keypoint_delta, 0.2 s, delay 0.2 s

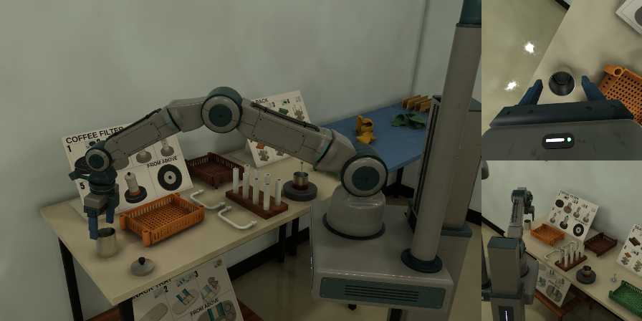R -392 625 1010, -13 99 2, 21 0 98, 78. Base. Camera 1494, 0 38 92, 100 -1 0

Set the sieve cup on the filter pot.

R505536498 B500500500
